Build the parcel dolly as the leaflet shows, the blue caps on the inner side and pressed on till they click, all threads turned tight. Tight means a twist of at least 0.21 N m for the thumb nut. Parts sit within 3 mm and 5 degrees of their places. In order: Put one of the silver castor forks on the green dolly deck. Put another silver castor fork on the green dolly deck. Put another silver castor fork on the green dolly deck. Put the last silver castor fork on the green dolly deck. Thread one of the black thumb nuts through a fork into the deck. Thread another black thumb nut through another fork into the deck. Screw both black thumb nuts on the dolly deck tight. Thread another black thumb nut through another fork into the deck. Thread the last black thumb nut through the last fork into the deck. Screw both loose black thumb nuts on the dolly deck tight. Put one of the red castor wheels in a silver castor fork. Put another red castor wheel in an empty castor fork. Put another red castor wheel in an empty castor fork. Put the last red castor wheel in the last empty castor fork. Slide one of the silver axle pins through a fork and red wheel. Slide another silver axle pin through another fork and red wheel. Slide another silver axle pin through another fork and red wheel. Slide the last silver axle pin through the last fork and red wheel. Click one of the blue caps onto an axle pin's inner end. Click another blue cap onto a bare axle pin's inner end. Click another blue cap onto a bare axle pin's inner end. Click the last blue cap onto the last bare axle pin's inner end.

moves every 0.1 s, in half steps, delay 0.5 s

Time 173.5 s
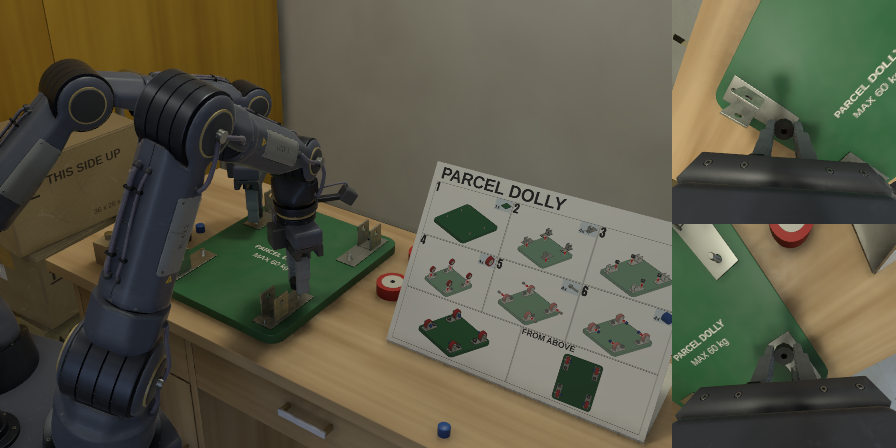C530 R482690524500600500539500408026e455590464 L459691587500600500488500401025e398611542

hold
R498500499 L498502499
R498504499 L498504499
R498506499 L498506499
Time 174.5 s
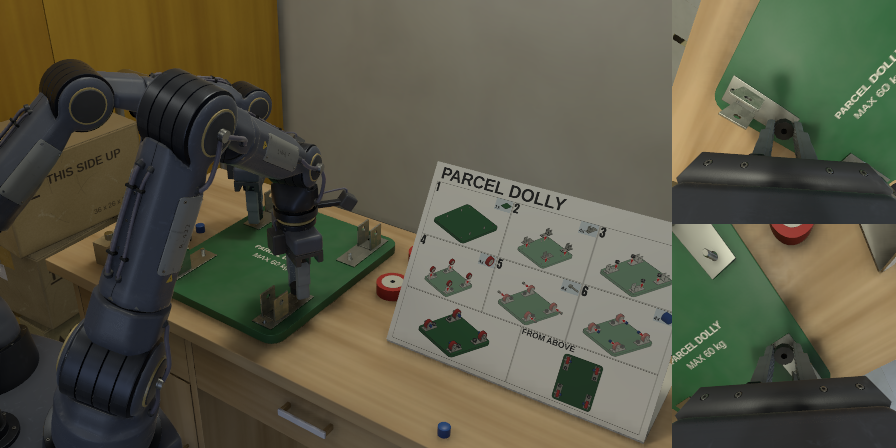C530 R482692524500600500539500408026e456590465 L459693587500600499488499401025e399612542

R498500499500610500500 L498500499500610500500
R498500499500608500500 L498500499500608500500
R497500500500610500500e471498523 L498500499500610500500
R497500500500608500500 L498500499498608499500
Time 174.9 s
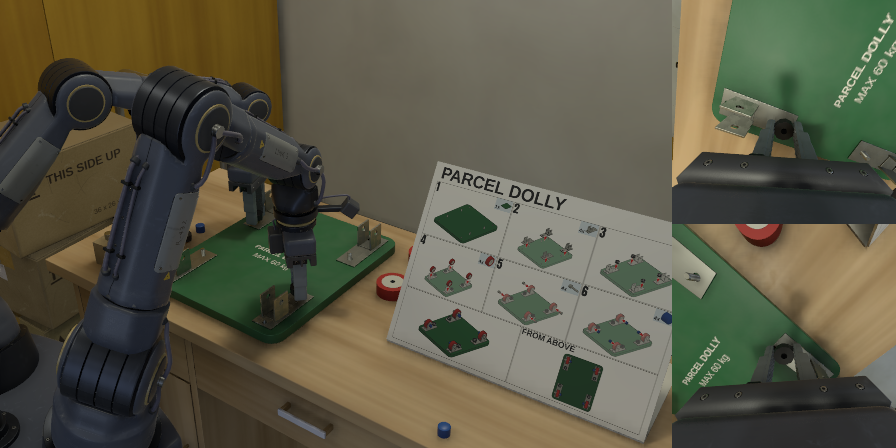C530 R482693524500600500499500400026e453589467 L459693587500600500450500413025e397611545

R499500502500608500500 L498500499498610499500
R500500500500606500500 L498500499500608500500
R500500500500610500500e468502531 L498500499500610500500
R500500500500610500500 L498500499498608499500
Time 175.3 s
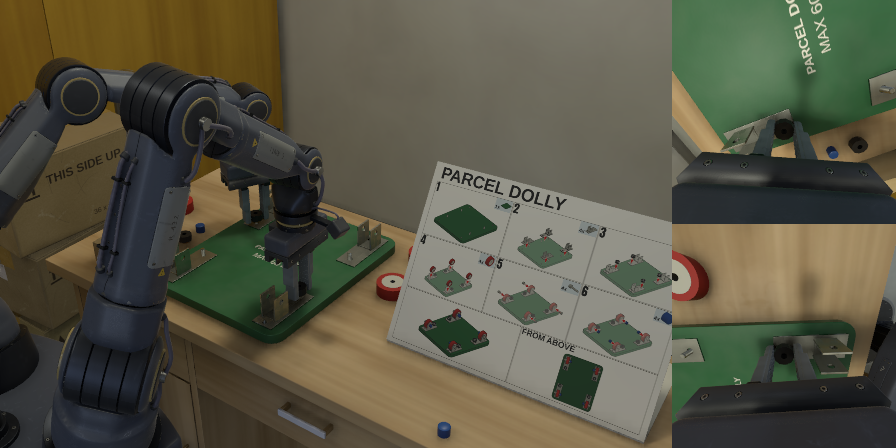C530 R482693524500600500429500430026e448589470 L459693587500600500403500474025e394612550

R500500500498608499500 L498500499498608499500
R502500501500608500500 L498500499500608500500
R502500501500610500500 L498500499500610500500
R502500501500608497500e457512540 L498500499498608499500
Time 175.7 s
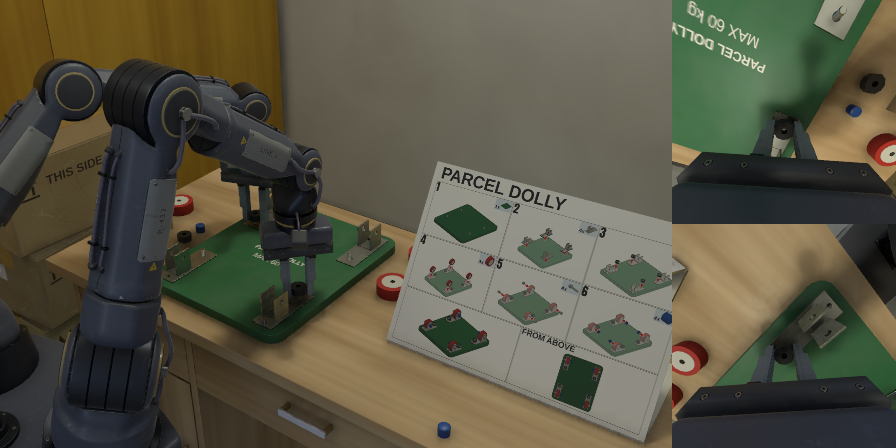C530 R482693524500600500400500500026e442588474 L459693587500600500413500550025e391613554

R503500500500610497500 L498500499498610499500
R503500500501608498500 L498500499500608500500
R503500500500608500500e455522546 L498500499500608500500
R501500498498610499500 L498500499500610500500
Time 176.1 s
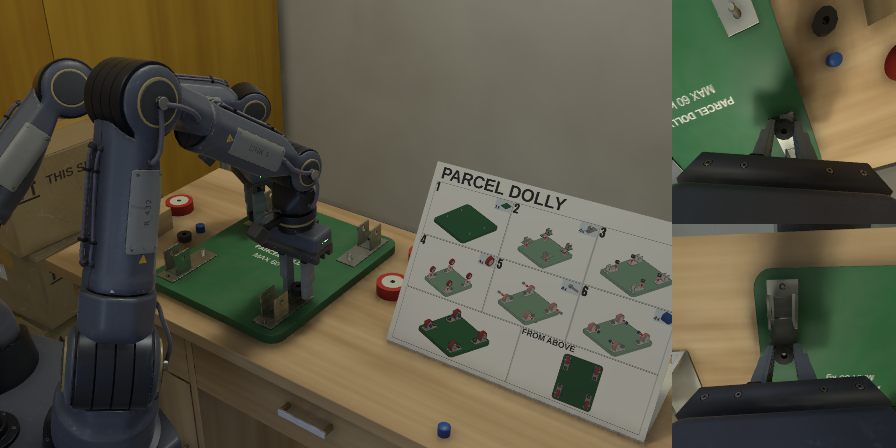C530 R482693524499600500429499570026e435589480 L459693587500600500472500596025e389615558

R503500497498610499500 L498498499500610500500
R503500497498610499500 L498498499500610500500
R503500497498608499500 L498498499498608499500
R503500497498610499500 L498498499498608499500
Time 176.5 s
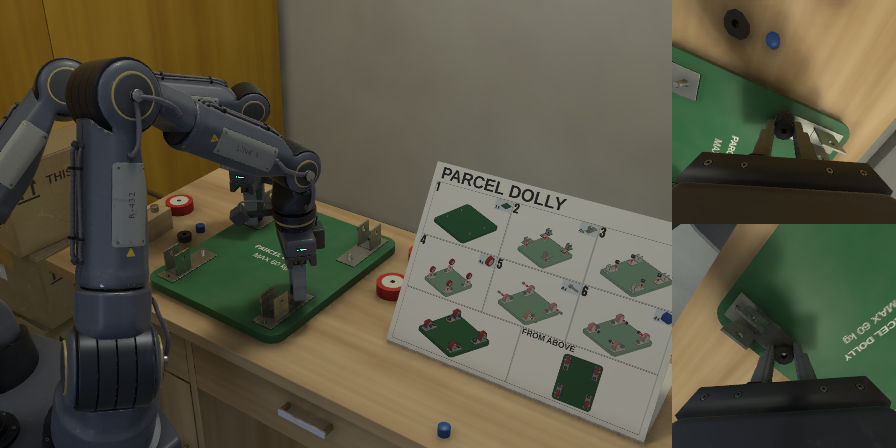C530 R482693524499600500498500600026e426592488 L459693587500600500548500588025e387617562

R503498497498608499500e464542548 L498498499500608500500
R501498496498608499500 L498498499501610498500
R501498496498606499500 L498498499501606498500
R501498496500590500500 L498498499500588500500
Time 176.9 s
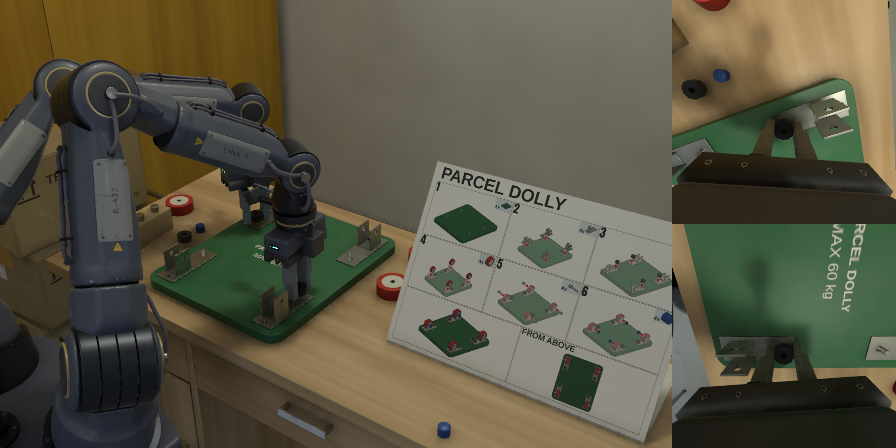C530 R482693525499600500570500572026e418598497 L459693587500600500596500528025e385619565

R501498496500570500500 L498498499500570500500
R501498496498538499500 L500498500500538500500
hold
hold
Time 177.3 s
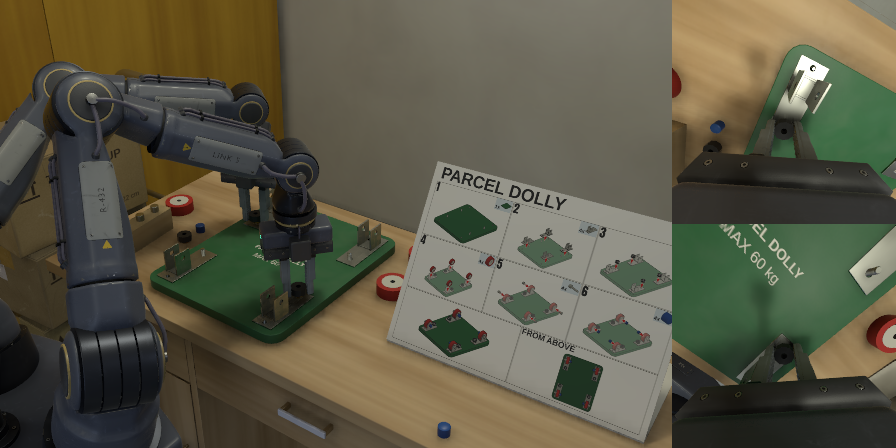C530 R482693525500600500600500503026e411606505 L459693587500600500588500453025e384621568

hold
R500498497500500500510 L498498499501500498510
R498498496500500500508 L498498499501500498509
hold
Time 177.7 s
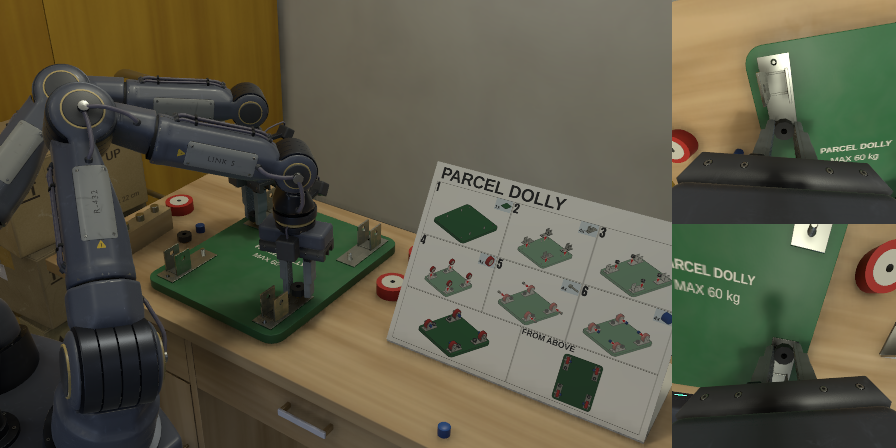C530 R482693525500600501593500462026e409609508 L459693587500600500562500421025e384623569

hold
hold
R501500498
R501500498500486500500e503502505 L501498498500486500500
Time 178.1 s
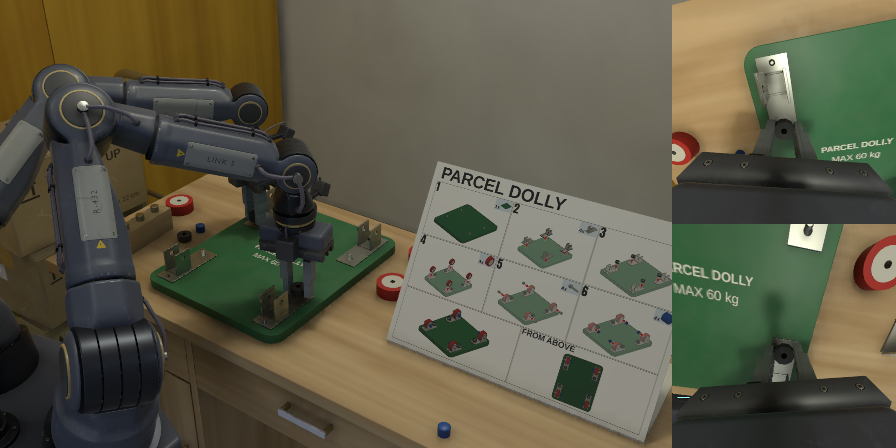C530 R482693525500600501592500462026e409609508 L459693587500600500561500421025e383623569

R498500499500464500500 L501498498500464500500
R498500499500436500500 L498500499500438500500
R498498499500412500500 L497500497500412500500e505496494
R500498497500396500500 L498498499500396500500
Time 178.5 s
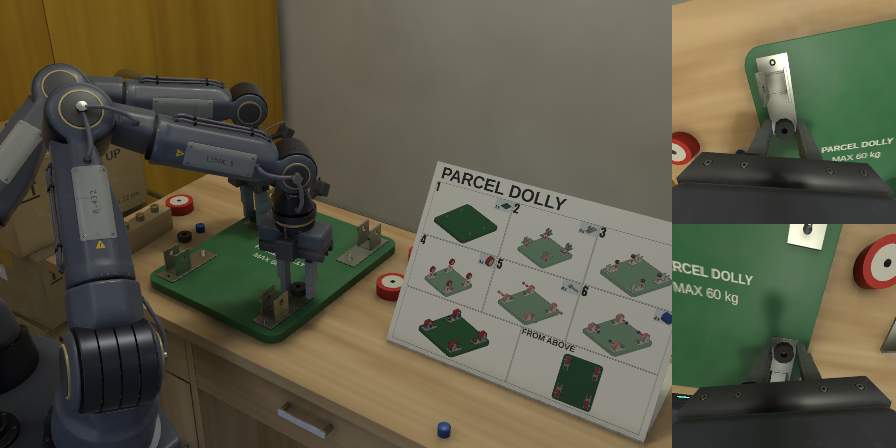C530 R482693524500600500592500462034e409609508 L459693587500600500562500421034e383622569

R498498499500390500500 L500498497500390500500
R498498499500392500500 L500498497500390500500
R498498499500390500500 L500498497500390500500
R498498499500392500500e534472464 L498498499500392500500
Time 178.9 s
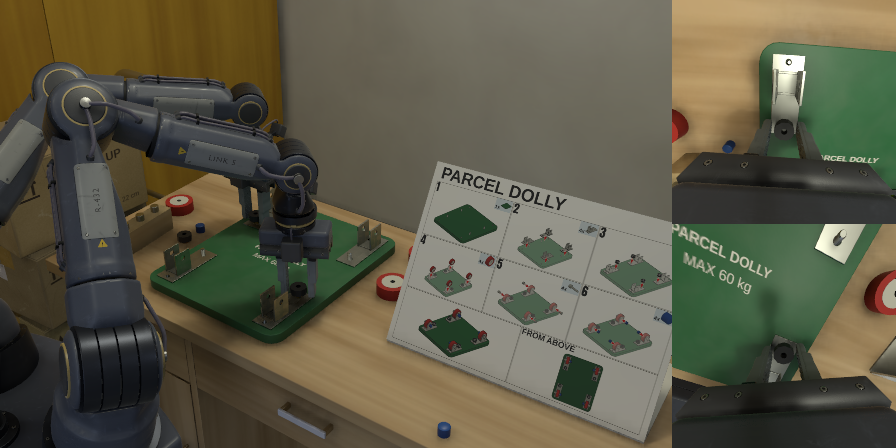C530 R482693524500600500600500502034e412605505 L459693587500600500588500452034e384621568

R500498500500392500500 L498498499500392500500
R498500499500392500500 L498498499500392500500
R498500499500390500500 L500498497500390500500
R498498499500392500500 L500498497500392500500
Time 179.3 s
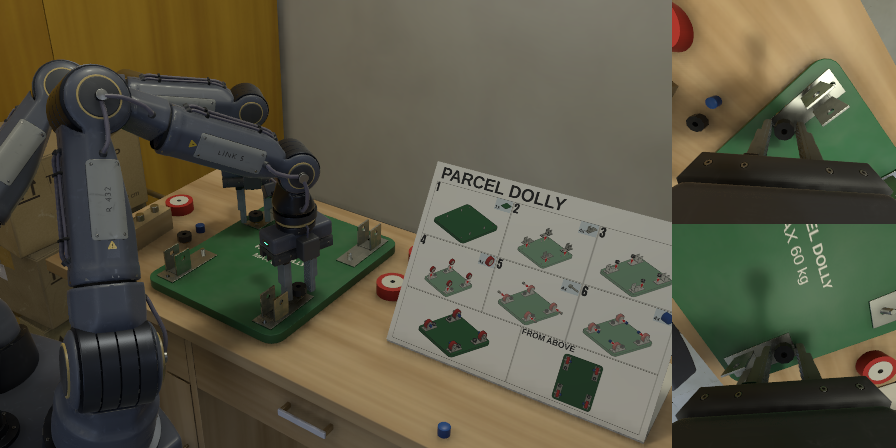C530 R482693524500600500569500572034e419597496 L459693587500600500596500528034e385619565

R498498499500392500500e538486466 L498500499500392500500
R498498499500394500500 L500498500500392500500
R498500499500392500500 L498498499500390500500
R498498499500390500500 L498498499500390500500
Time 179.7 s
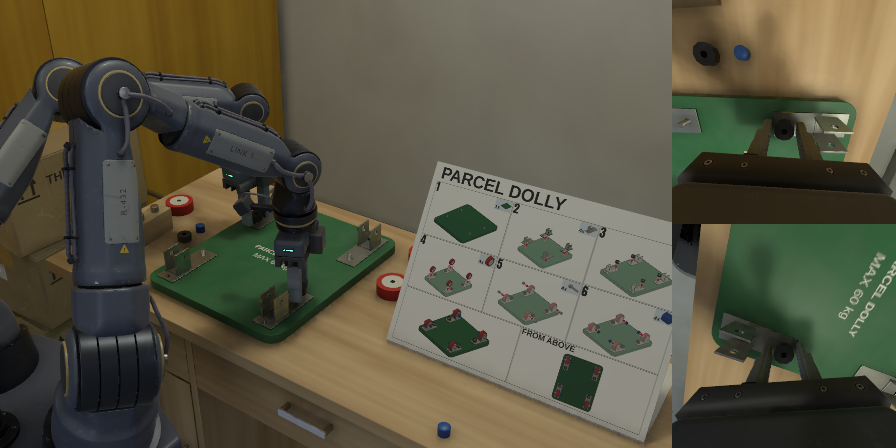C530 R482693524500600500498500600034e427592487 L459693587500600500548500587034e387616561

R498498499500392500500e534496474 L498500499500392500500
R498498499500390500500 L498498499500390500500
R498500499500392500500 L498498499500392500500
R498498499500394500500 L498498499500394500500
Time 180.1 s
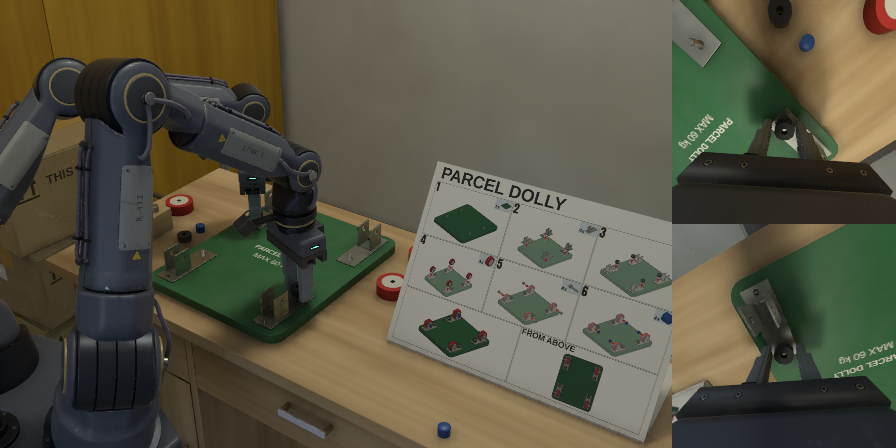C530 R482693524500600500429500570034e436589480 L459693587500600500472500596034e389614557

R498498499500392500500e527500483 L498500499500392500500
R498498499500390500500 L498500499500390500500
R498500499500392500500 L498500499500392500500
R498500499500392500500 L498498499500390500500
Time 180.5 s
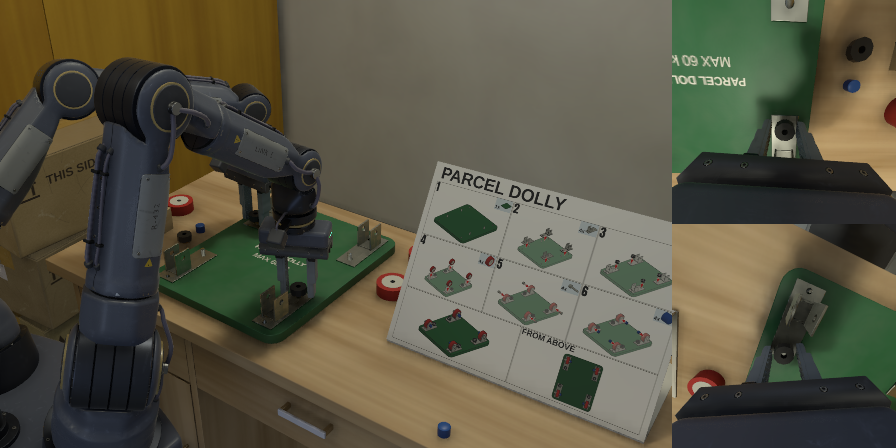C530 R482693524500600500400500499034e443588474 L459693587500600500413500549034e392613553

R498498499500390500500 L498498499500390500500
R498498499500392500500e517504488 L498498499500392500500
R498498499500392500500 L498500499500392500500
R497500500500402500500 L498498499500402500500
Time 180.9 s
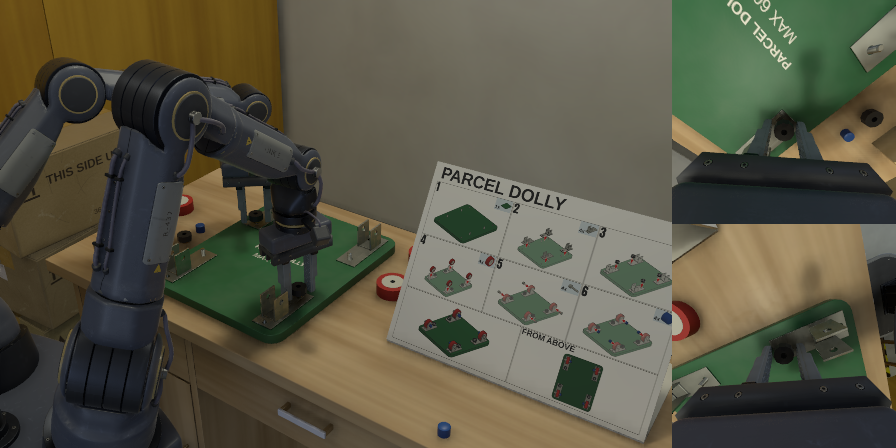C530 R482693524500600500429500430034e449589470 L459693587500600500403500475034e395612548

R498498499502420501500 L498498499500420500500
R497498497502446501487 L498498499500446500487
L497500500500474500500
R497498500500494500500
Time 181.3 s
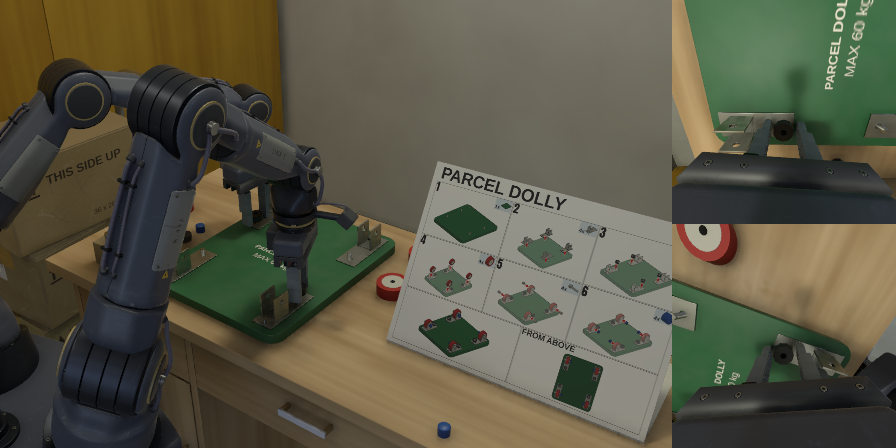C530 R482693524500600499498499400034e453589467 L459693587500600500449500414034e398612544

hold
hold
hold
R498498499501514498500 L497500497500514500500
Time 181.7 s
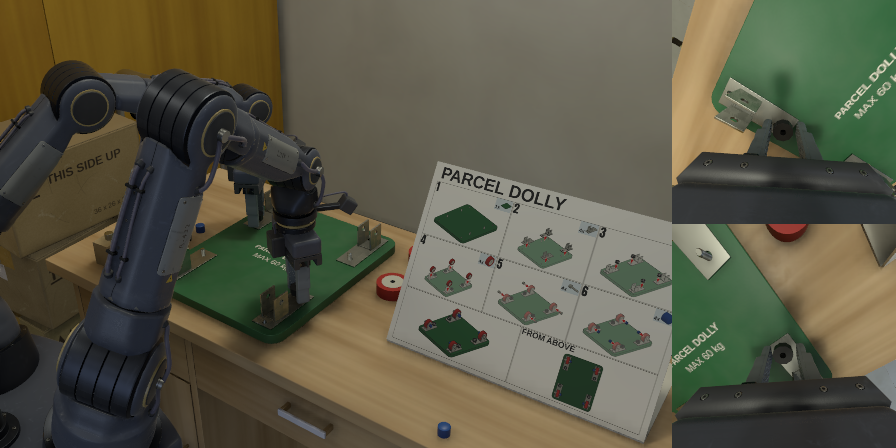C530 R482693524500600500539500408034e455590465 L459693587500600499488499401029e399612542

R498498499501536498500 L497500497500536500500
R498498499500564500500 L497500497500564500500
R498498499500588500500e481496518 L497500497500590500500
R498498499500602500500 L497500497500606500500
R500498497500608500500 L497500497500610500500
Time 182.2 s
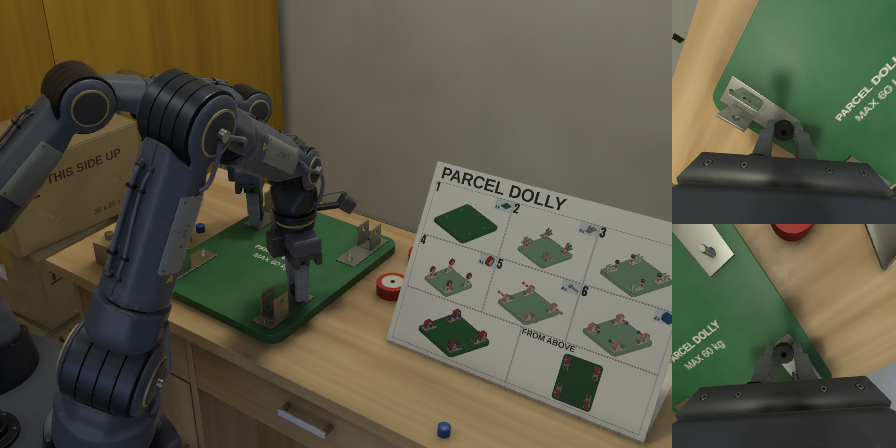C530 R482693524499600500538500408026e455590465 L460693587500600500488500401025e399612542

R500498497500610500500 L497498497501610498500
R500498497500610500500 L498498499501610498500
R498498496498610499500e471498523 L498498499500608500500
R498498496498610499500 L498498499500610500500
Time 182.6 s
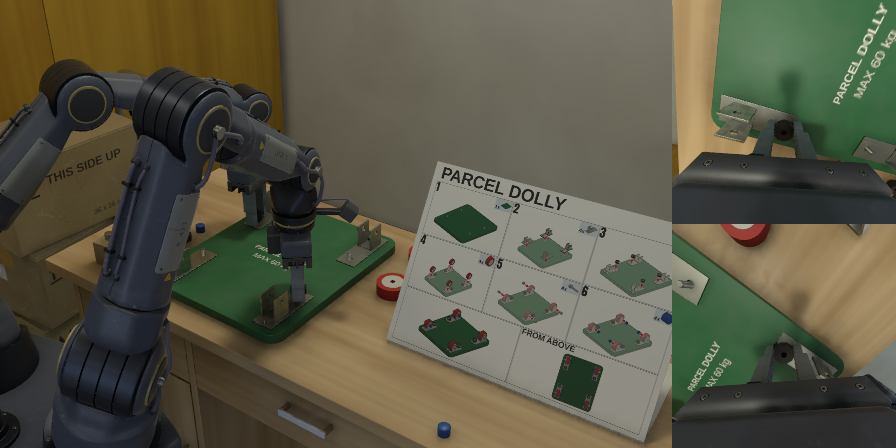C530 R482693524500600500490500401026e452589467 L459693587500600500442500419025e397612545

R498498496500610500500 L498498499498610499500
R498498496500608500500e469500526 L498498499498608499500
R498498496499610502500 L500498497500608500500
R497498495499612502500 L501498498500612500500
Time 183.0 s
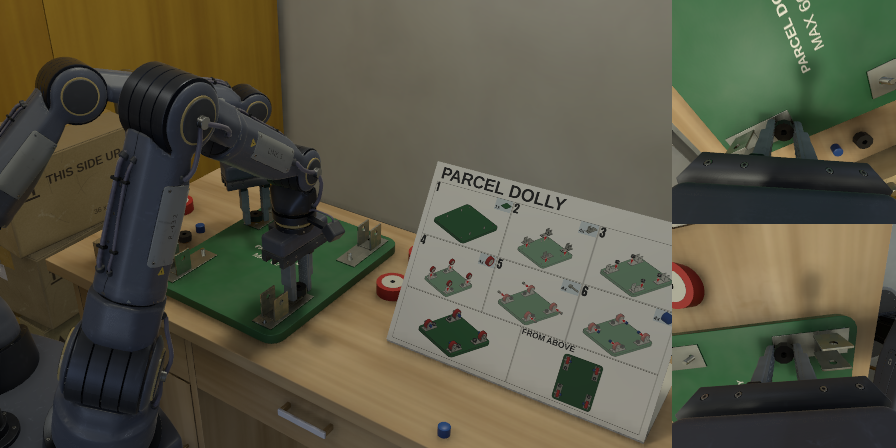C530 R482693525500600501423500437026e447588470 L459693587500600500401500483025e394612549

R497498495499608502500 L501498498498608499500e487514528
R497498495499608502500 L501498498498608499500
R495498496499608502500e457510537 L501498498500608497500
R495498496499610502500 L503498497500612497500
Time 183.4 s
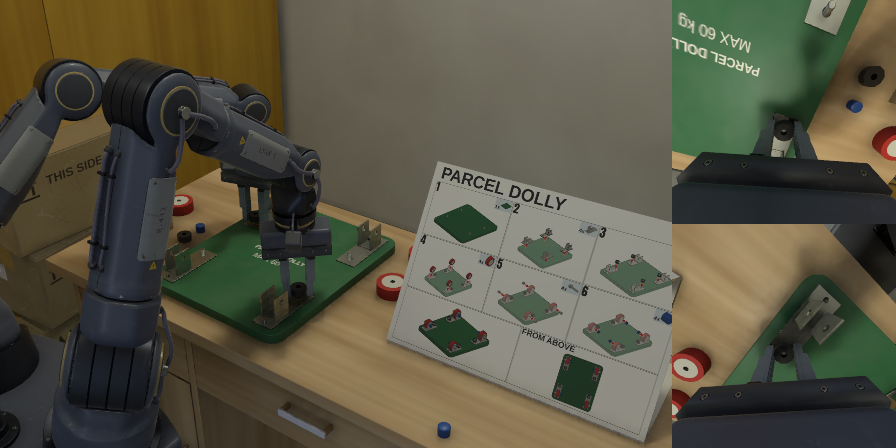C530 R482693525500600501400500510026e441588475 L459693587500600500418500558025e391613554

R495498496499610502500 L501498496498610499500
R495498496500610500500 L501498496498610499500
R495498496500610500500e455522546 L501498496498610499500
R495498496500608500500 L502498494498608499500
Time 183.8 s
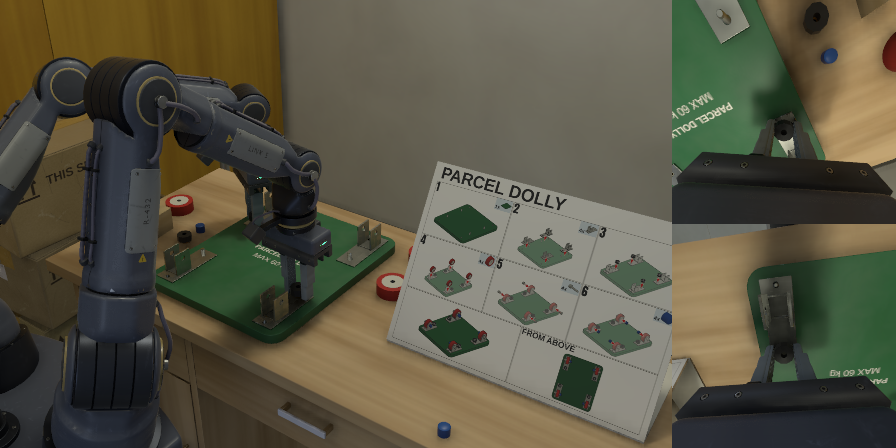C530 R482693524500600501436500577026e434589481 L459693587500600500482500598025e388615559

R495498496500608500500 L502498494498608499500
R497498497500606500500 L502498494498608499500
R496498499500608500500e461538548 L501498493498610499500
R496498499500610500500 L499498494498610499500
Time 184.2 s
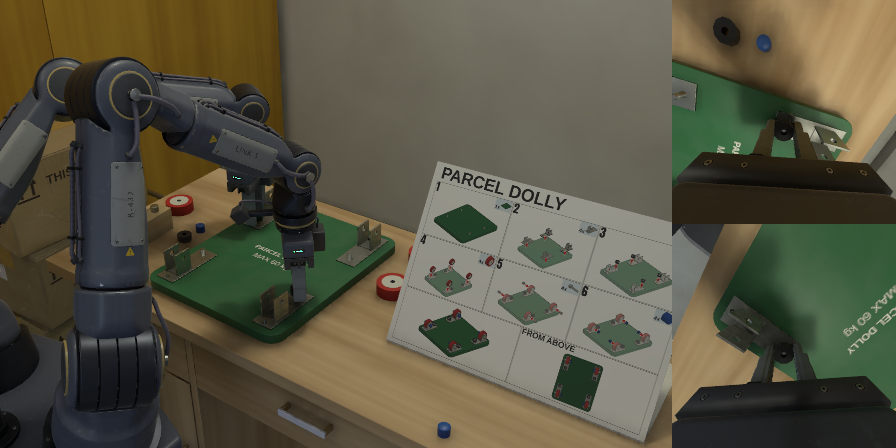C530 R482693524501600500509500600026e425593489 L459693587500600500557500582025e387617562

R496498499500586500500 L499498494498586499500
R496498499500544500500 L499498494498546499500
hold
hold
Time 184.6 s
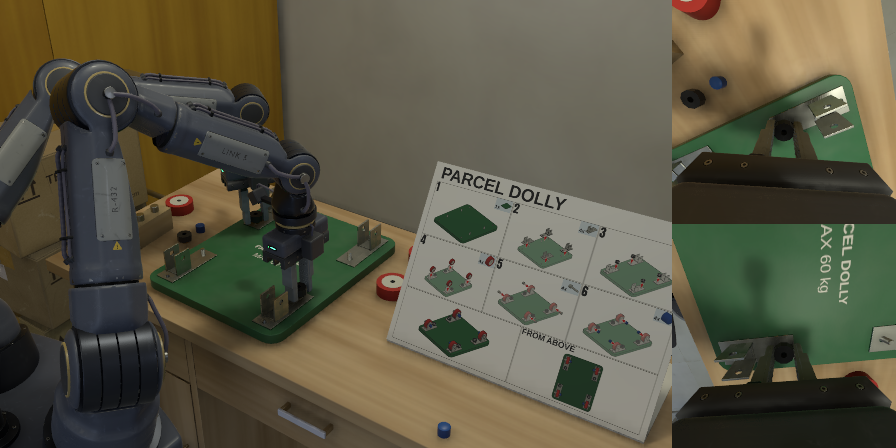C530 R482693524500600500576500565026e417599498 L459693587500600500598500519025e385619566

R498498499500542500500 L499496494500542500500
R498498499500584500500e478536534 L499496494500582500500
R498498499500588500500 L499496494498588499500
R498498499500568500500 L498496493498570499500
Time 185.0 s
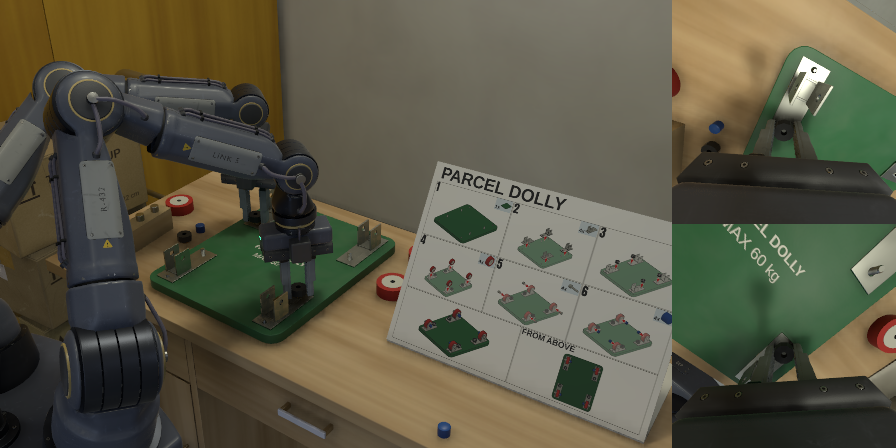C530 R482693524500600500598500521026e413603502 L459693587500600500595500470025e384621567

R498498499501536498500 L498496493500538500500
R498498499501514498500
hold
R498498499500500500500
